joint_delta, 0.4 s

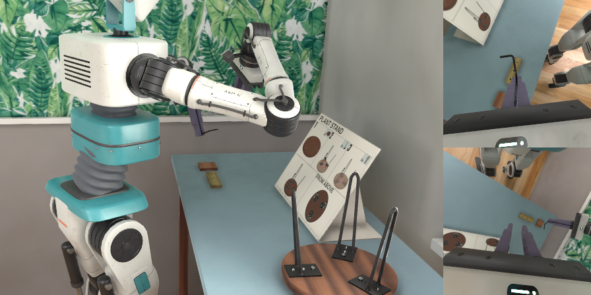R joints 66 53 -37 124 -78 101 -99, 371 -162 329, 8 40 -91, 20 89 41, 26. L joints 81 51 -88 103 102 -67 137, 454 130 174, -2 -44 -90, -100 2 1, 4. Torso joints 393. Base. Camera -637 -1308 666, 61 74 -29, 77 -63 3

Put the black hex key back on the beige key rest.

R537538443487503517467500 L507434425369410483534496 T501 B500500500
